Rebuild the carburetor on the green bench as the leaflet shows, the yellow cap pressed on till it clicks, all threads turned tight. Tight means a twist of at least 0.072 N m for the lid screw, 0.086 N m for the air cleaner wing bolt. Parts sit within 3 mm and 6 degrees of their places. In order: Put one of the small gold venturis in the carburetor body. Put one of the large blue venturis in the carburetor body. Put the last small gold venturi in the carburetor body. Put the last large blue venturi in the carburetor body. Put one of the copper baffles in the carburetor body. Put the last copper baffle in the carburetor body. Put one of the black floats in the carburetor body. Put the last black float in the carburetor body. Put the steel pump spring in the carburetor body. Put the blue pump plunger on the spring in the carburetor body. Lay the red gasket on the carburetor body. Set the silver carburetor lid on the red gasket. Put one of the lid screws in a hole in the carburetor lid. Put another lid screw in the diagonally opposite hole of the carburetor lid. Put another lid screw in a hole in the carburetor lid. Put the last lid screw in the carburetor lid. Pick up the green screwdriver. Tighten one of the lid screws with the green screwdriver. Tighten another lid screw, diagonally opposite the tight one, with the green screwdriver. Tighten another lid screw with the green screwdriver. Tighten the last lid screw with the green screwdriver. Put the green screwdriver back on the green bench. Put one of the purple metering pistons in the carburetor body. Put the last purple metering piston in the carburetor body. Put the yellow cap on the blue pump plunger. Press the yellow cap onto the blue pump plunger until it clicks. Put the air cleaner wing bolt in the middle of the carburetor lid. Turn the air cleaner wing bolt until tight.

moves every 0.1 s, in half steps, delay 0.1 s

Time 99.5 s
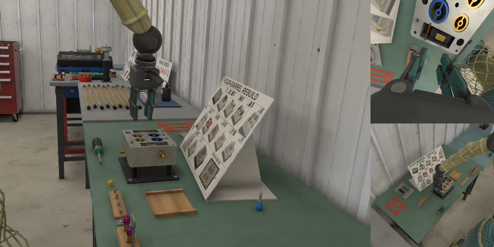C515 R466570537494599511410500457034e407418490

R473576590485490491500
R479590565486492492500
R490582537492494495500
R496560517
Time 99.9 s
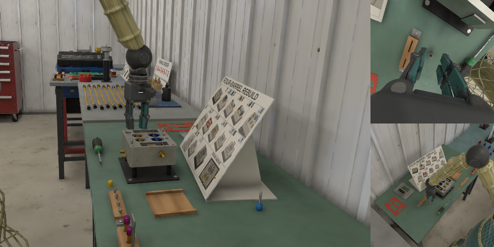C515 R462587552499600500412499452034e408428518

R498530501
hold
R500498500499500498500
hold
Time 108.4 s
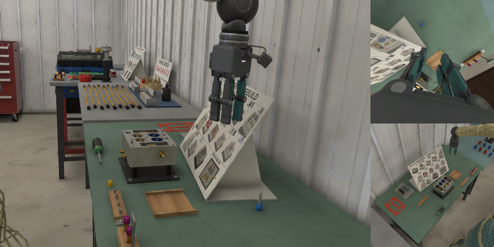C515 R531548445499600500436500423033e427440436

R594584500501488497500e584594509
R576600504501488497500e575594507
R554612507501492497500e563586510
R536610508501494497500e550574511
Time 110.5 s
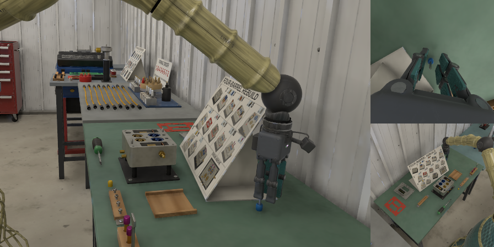C515 R554591445500600500444500417028e450472440

hold
hold
hold
hold
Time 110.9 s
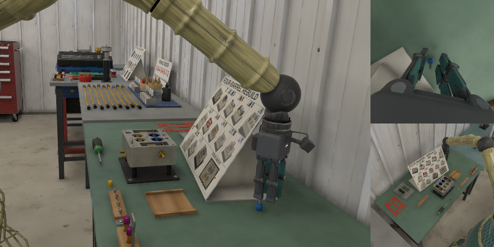C515 R554591445500600500444500417022e450471440

hold
hold
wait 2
R498472501
R496442500
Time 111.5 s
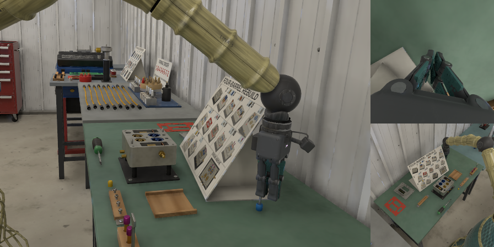C515 R554591445500600500444500417005e450470440

R486408500500498500500
R473392498e457436484
R456388497498498501500e445424480
R440394495499498503500
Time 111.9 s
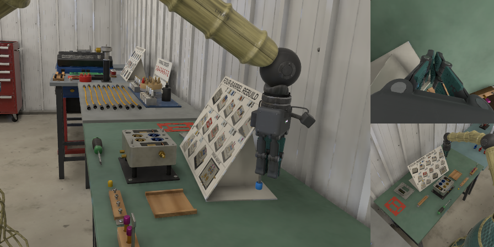C515 R550571445501600500445501417005e440456437

R422404499499498503500
R408416503499496503500
R399432511
R391446518e413426481
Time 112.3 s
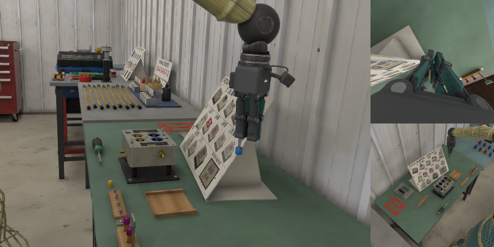C515 R533552445501600500447500415005e423437433

R386462529499498503500
R385474539501496502500
R387484549
R391492559498498501500e432450516
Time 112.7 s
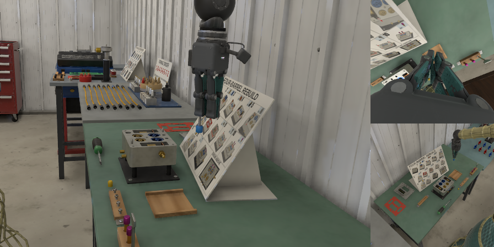C515 R509544452501600501448501414005e404423432

R396502567498496501500
R403510575
R411516584500498504500
R419520593499498503500e478474544
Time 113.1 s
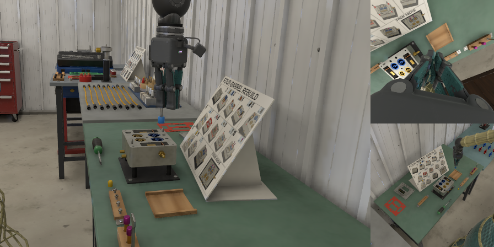C515 R487545467501600500450500413005e393414440

R428526599501496502500e487480548
R434530602e497484559
R445534605501498502500e506490567
R454538607e517496572
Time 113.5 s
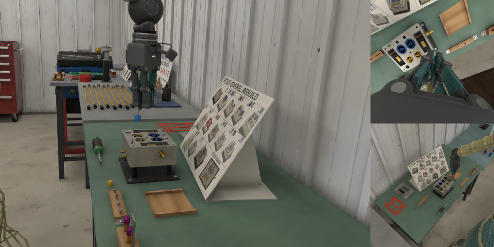C515 R472550488500600499452500412005e392410453

R462546606501498502500
R472550595
R483550567503498501500
R493544535
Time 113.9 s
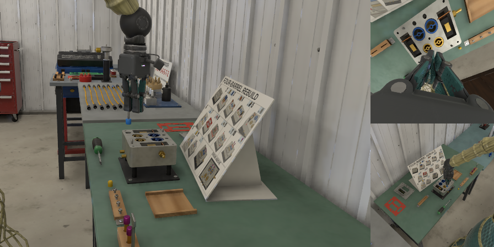C515 R465560509500600499453499412005e398412469

R499526513
R499510503
hold
hold
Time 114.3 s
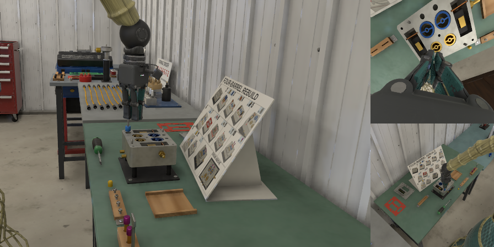C515 R464565512500600500453500412005e401413471

R501502502
R503506501
R503510501
R500514500
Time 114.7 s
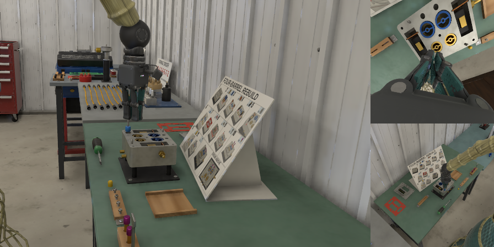C515 R465565512500600500453500412005e402414472

R498510501
R498504501
hold
hold
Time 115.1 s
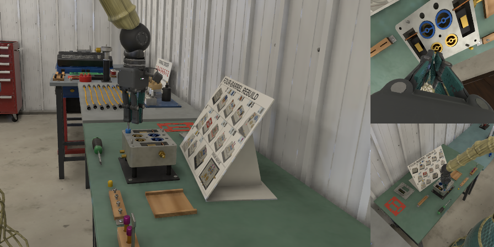C515 R464567512500600500453500412005e402414472

R500512500
R500524500
R500528500
R499526503e517510508
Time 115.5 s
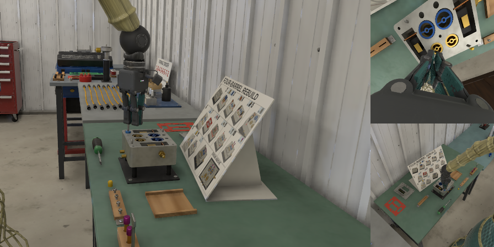C515 R464570512500600500453500412005e405416474

R498516501e512508504
Re504502502
hold
hold
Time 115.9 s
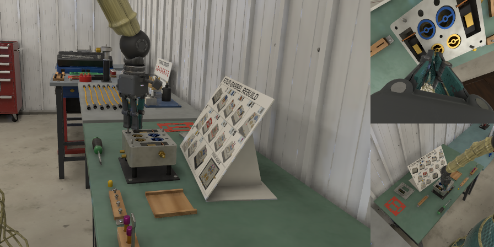C515 R464572512500600501453500412005e406416473

R500508500499500498510
hold
hold
hold
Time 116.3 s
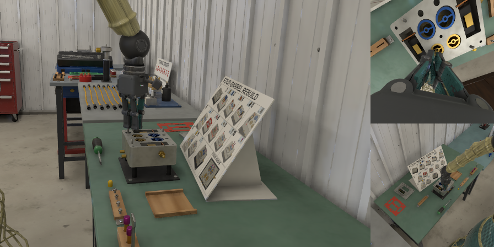C515 R464572512500600501453500412005e406416474

hold
hold
hold
hold
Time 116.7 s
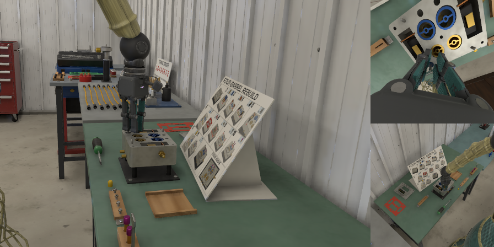C515 R464573512500600500453500412016e406417475

hold
hold
R500474504
R504448514
